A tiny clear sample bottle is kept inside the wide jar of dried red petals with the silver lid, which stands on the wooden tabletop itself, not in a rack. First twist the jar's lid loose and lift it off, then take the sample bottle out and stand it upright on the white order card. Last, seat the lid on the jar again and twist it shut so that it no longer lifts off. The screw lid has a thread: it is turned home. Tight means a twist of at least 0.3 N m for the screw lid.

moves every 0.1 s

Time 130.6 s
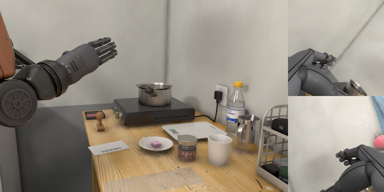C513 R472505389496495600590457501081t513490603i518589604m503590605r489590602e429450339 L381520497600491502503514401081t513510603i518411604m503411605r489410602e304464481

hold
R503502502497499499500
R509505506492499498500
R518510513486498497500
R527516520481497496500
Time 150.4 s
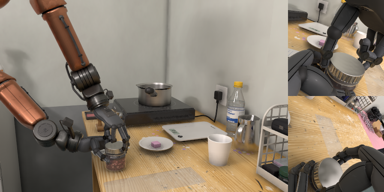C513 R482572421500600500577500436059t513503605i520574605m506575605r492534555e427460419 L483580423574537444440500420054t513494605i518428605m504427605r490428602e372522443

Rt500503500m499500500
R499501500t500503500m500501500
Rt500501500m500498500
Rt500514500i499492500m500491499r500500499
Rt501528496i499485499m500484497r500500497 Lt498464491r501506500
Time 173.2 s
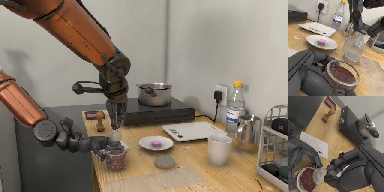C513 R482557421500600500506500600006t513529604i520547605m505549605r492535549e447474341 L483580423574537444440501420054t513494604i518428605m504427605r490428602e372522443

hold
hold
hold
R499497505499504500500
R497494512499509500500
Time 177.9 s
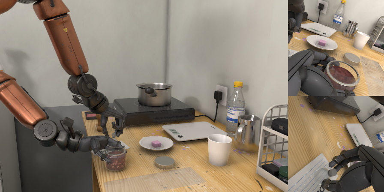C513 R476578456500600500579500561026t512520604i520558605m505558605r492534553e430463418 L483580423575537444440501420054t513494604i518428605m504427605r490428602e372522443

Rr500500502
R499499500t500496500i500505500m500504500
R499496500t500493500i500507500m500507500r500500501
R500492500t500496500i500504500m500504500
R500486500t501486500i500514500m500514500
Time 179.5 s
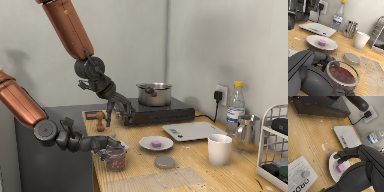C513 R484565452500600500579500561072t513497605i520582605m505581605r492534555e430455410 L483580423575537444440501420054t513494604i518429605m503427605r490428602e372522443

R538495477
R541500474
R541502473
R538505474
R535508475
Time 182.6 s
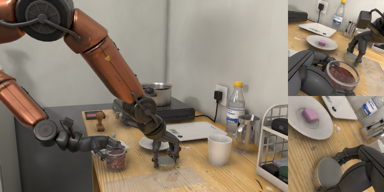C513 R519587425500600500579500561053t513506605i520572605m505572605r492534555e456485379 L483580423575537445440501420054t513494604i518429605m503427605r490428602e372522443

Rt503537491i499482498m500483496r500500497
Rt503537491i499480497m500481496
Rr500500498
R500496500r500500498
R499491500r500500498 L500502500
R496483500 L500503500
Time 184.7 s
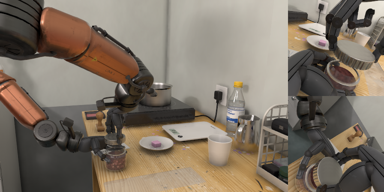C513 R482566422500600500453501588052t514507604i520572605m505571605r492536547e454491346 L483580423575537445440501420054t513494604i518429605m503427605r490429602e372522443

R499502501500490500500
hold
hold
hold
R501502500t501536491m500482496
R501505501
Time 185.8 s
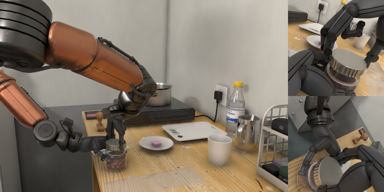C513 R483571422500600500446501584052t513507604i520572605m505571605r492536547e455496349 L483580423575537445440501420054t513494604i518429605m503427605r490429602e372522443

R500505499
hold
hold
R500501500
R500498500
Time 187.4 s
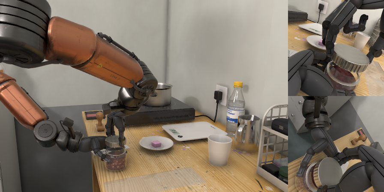C513 R483569422500600500446500584052t513507604i520572605m505571605r492536547e455494349 L483580423575537445440501420054t513494604i518429605m503427605r490429602e372522443

R499508500
R500507500
R500505500
R500506500
hold
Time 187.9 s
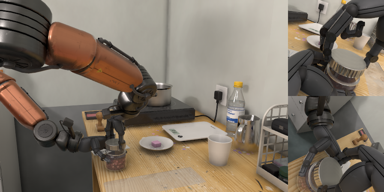C513 R482571422500600500445499584052t513507604i520572605m505571605r492536547e455496349 L483580423575537445440501420054t513494604i518428605m503427605r490429602e372522443

hold
R500503499
R500500499
R500496500
R500491500
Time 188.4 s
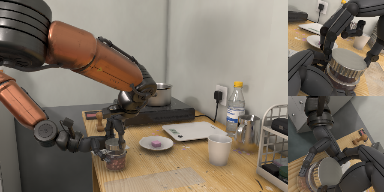C513 R482570422500600500445500584052t513507604i520572605m505571605r492536547e455495349 L483580423575537445440501420054t513494604i518429605m503427605r490429602e372522443

R500490500
R500493500
Rt504537491
R501499500
hold
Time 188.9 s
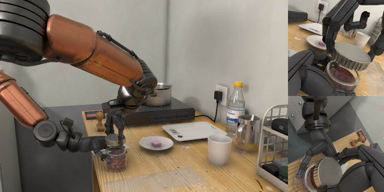C513 R482567422500600500445499584052t513507604i520572605m505571605r492536547e455493349 L483580423575537445440501420054t513494604i518428605m503427605r490429602e372522443

hold
R500502500e500503499
R500504500e500504499
R500507500499501500500e501505501 Lt499463491i499519497m501512498
R500508500
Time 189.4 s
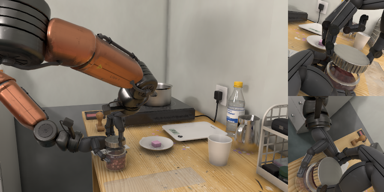C513 R482569422500600500445499584052t514507604i520572605m505571605r492536547e455495349 L483580423575537445440501420054t513494604i518428605m503427605r490428602e372522443

R500508500
R500507500
R500505500
R500503500
R500502500
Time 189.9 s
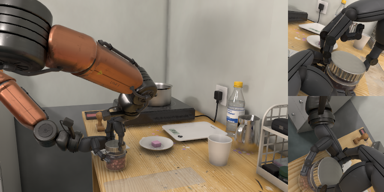C513 R482572422500600500446500584052t514507604i520571605m505571605r492536547e455497349 L483580423575537445440501420054t513494604i518429605m504427605r490428602e372522443

hold
hold
R500502500500512500500
R500502500500526500500
R500502500499539500500
R501502500499547500500t502537491
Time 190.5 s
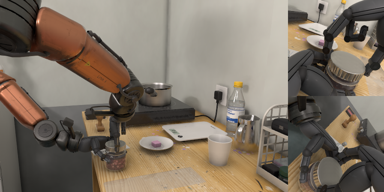C513 R482572422500600499486501599052t514507604i520571605m505571605r492536547e453490345 L483580423575537445440501420054t513494604i518428605m504427605r490428602e372522443

R500502500500546500500
R500502500500540500500
R500502501500536500500
R500502501501537500500
R501502500500538500500i499482498m499483496e488467559
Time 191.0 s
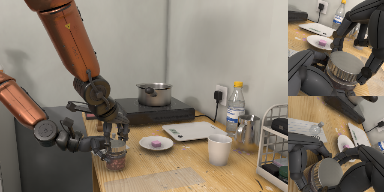C513 R482572422499600500556500583052t511506604i520570605m505570605r492536547e448464363 L483580423575537444440501420054t513494604i518428605m504427605r490428602e372522443

R501501499500540500500
R501501499499545500500
R501501499499547500500
R501501499499548500500
R500501498499548500500e486500543
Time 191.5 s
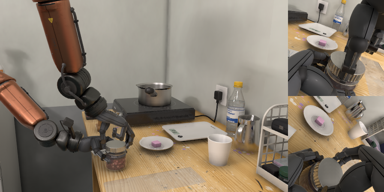C513 R482572422499600501598501522052t511506604i520571605m505571605r492536547e440456391 L483580423575537445440501420054t513494604i518428605m504427605r490428602e372522443

R500501499499547500500t506538490
R500501499499547500500e495508527
R499501499499543500500
R499501499500537501500
R499501500500526501500t502522497i499489499m500491498
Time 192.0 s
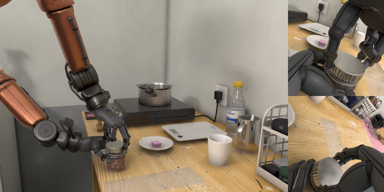C513 R482572422500600500580500440052t513507604i520571605m505571605r492536547e438460404 L483580423575537445440501420054t513494604i518428605m504427605r490428602e372522443

R499500501500512500500t499502500i500499500m500499500
Rt499498500i500502500m500502500
Rt499496500i500503500m500503500
Rt500490499i500508500m500508500r500499502
Ri499510500m500511500r500499504
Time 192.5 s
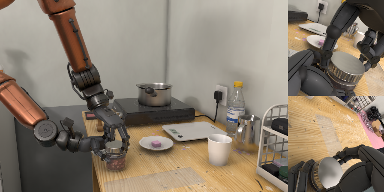C513 R482572422500600500577500436061t512502604i521576605m505575605r492536547e438461405 L483580423575537445440501420054t513494604i518428605m504427605r490428602e372522443

Rt500495500i499506500m500507500r500498506
Rt500500501i499500500m500501500r500498505
R501499500500494500500t500502501i500497500r500499505
R501499500500482500500
R501500500500471500500
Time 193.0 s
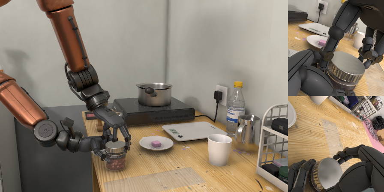C513 R482572422500600500587500451069t512498605i520580605m505581605r492533555e437459404 L483580423575537445440501420054t513494604i518428605m504427605r490428602e372522443

R501500500500462500500t500501500
R501500500500456500500m501499500e506491474
R499500499500452500500e516497455
R500500500500450500500e518501447
R501499501500450499500
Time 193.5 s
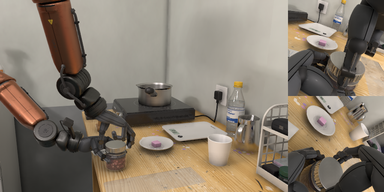C513 R482573422500600499594501534068t512499605i520580605m506580605r492534555e442457387 L483580423575537445440501420054t513494604i518428605m504427605r490428602e372522443

R501499502501450500500
R501499501501452500500
R501500499501456500500
R501500499500457500500
R503499499500458499500e511545440
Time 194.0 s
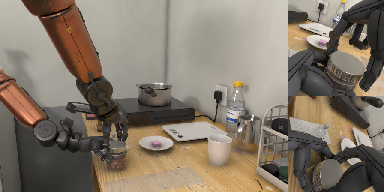C513 R482573422500600498535502594069t512499605i519581605m506580605r492534555e449466359 L483580423575537445440501420054t513494604i518428605m504427605r490428602e372522443

R504499498501458499500
R501499500501454501500e510552472
R500500500500451501500t500504500i502494500m500495500
R500500501501456500500i501495500 Lt500463492r501506500
R500500501501467500500t500504500i500495500m500495500
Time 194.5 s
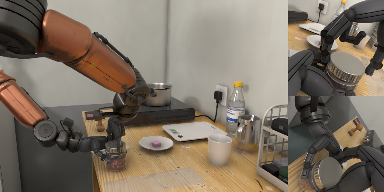C513 R482572422500600500455500589061t513502605i520576605m506576605r492534555e454491347 L483580423575537445440501420054t513494604i518428605m504427605r490428602e372522443

R499500500500481500500t500504500i500494500m500495500
R499500500t500504500i500494500m500495500
Rt500504500i500499500m499500500
Ri500497500m500498500
Rt501517499i499491500m500491499r500500499
Rt502530495i499483499m500484497r500500497
Rt502535493i499480498m500482496
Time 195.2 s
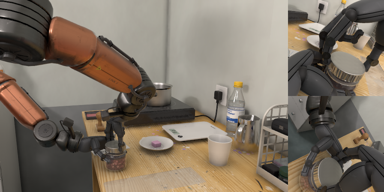C513 R482572422500600500446500584053t513507605i520572605m505572605r492534554e455493350 L483580423575537445440501420054t513494604i518429605m504427605r491428602e372522443

R500500499500501501500
R500500499500510501500t503536491i498479497m500481495r500500498
R500500500500523500500r500500498
R500500500500537499500r500500498
R501500500500547500500
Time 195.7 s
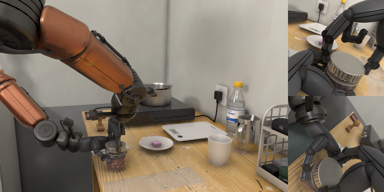C513 R482572422500600500477500597052t511507605i520572605m505572605r492534551e453487346 L483580423575537445440501420054t513494604i518429605m504427605r491428602e372522443

R500500500500548500500r500500498
R500501501500546500500 Lt501463491
R499501502501545500500
R500500501501546500500t506536491r500501499e488461560
R501500501500547500500
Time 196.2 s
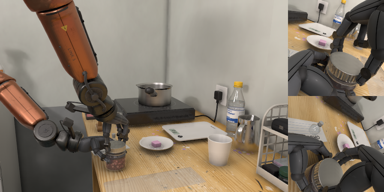C513 R482573422499600501560500580052t510507604i520571605m505572605r492534549e447462365 L483580423575537444440501420054t513494604i518429605m504427605r491428602e372522443

R502500500499548500500
R501500500499549500500e489490550
R500500501499550500500r500501499
R500500501499551500500
R500500501500552500500e493507535
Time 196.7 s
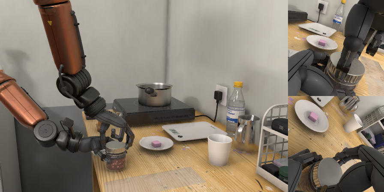C513 R482573422500600500600500499052t513507605i520571605m505571605r492535548e441457392 L483580423575537444440501420054t514494604i518428605m504427605r491428602e372522443

R500501501500551500500
R499501501500543501500
R498500502500532501500
R498500502500518501500
hold
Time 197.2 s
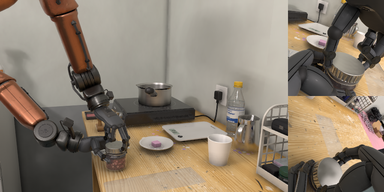C513 R482573422500600500577500436052t513507605i520571605m505571605r492535547e441462401 L483580423575537444440501420054t514494604i518429605m504427605r491428602e372522443

hold
hold
R500500501500499500500t501519498i499490500m500491499
Rt499500500i500499500m500499500
Rt500498500i500502500m500502500
R500501500501496500500t500496500i500504500m500504500
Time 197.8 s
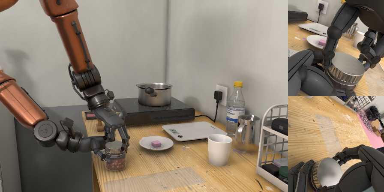C513 R482573422500600499576499435055t513505605i520572605m505572605r492535547e441462402 L483580423575537445440501420054t514494604i518429605m504427605r491428602e372522443

R500501500501486500500t500490499i500510500m500510500r500499502
R500500500500475500500t500492500i500510500m500510500r500499504
R501499500500462500500t500496500i500504500m500505500r500498505e500489483
R501499500500453500500t500501500i499499500m500499500r500499505
R500500500500449500500r500500504
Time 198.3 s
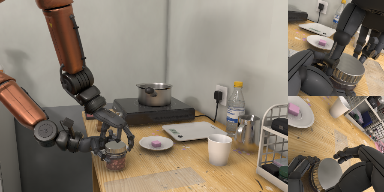C513 R482573422500600500597500476073t513497604i520582605m505582605r492534551e441458395 L483580423575537445440501420054t514494604i518428605m504427605r491428602e372522443

R500500500500449500500r500500503e508497463
R500500501500450500500i500499500
R501499501501450500500
R501499501501452500500
R501500500500456500500
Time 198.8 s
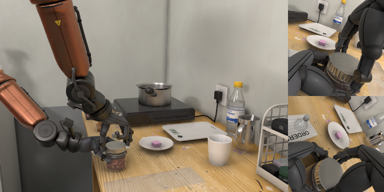C513 R482573422499600500576501565068t513499604i520580606m505580605r492534555e446460372 L483580423575537445440501420054t514494604i518428605m504427605r491428602e372522443

R501500500500458500500
R502499499501458499500e512544438
R503499498501458499500
R500500500501454500500i502498500
R500501500500451501500t500505500i502496500m500497500
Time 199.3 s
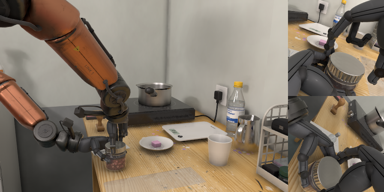C513 R482573422500600499505501600069t513499604i518580605m505580605r492534555e452482346 L483580423575537445440501420054t514494604i518428605m505427605r491428602e372522443

R500500501500456501500t500506500i501495500m500495500
R499500501500466501500t500506500i500495500m500495500
R499500501500479500500t500506500i500494500m500495500
Rt500506500i500499500m500500499
Rt500505500i500501500m500501500
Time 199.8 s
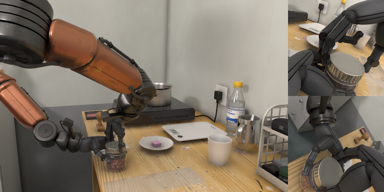C513 R482573422500600500446500584056t513506604i520574605m505574605r492534555e455494350 L483580423575537445440501420054t514494604i518429605m504427605r491428602e372522443

Rt500510500i500494500m500495499
Rt501522498i499486500m500487499r500500498
Rt502534492i499479498m500481496
R500500500500509500500t502536491r500500497
R500500500500520500500t503537490i498480497m500482496
R500500500500533500500r500500498
